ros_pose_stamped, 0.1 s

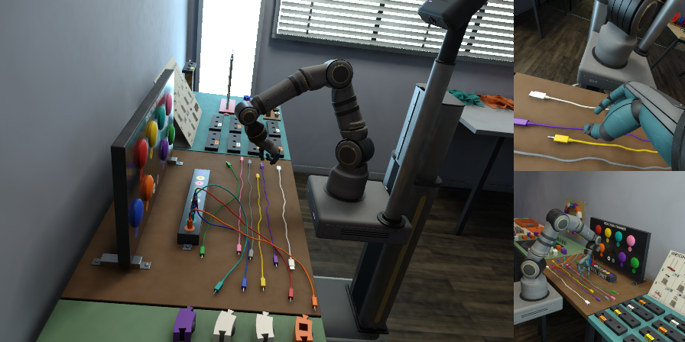R 343 -41 103, 5 -43 -90, -93 32 -20, 12, tips 13 22 105, 13 56 105, 5 36 62. Base. Camera 473 1201 734, -7 -88 -48, -99 2 12
pose: {position: {x: 0.3426, y: -0.0405, z: 0.1027}, orientation: {x: 0.549, y: -0.806, z: 0.195, w: 0.103}}
gripper: {position: 0.0116}
thumb: {thumb_x: 0.0129, thumb_y: 0.0220, thumb_z: 0.1048}
index: {index_x: 0.0129, index_y: 0.0563, index_z: 0.1052}
middle: {middle_x: 0.0052, middle_y: 0.0362, middle_z: 0.0624}
base: {forward: 0.0000, left: 0.0000, turn_left: 0.000}

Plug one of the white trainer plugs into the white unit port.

pose: {position: {x: 0.3060, y: -0.0844, z: 0.0951}, orientation: {x: 0.582, y: -0.752, z: 0.239, w: 0.195}}
gripper: {position: 0.0115}
thumb: {thumb_x: 0.0128, thumb_y: 0.0221, thumb_z: 0.1048}
index: {index_x: 0.0128, index_y: 0.0561, index_z: 0.1051}
middle: {middle_x: 0.0052, middle_y: 0.0367, middle_z: 0.0621}
base: {forward: 0.0001, left: 0.0000, turn_left: 0.000}
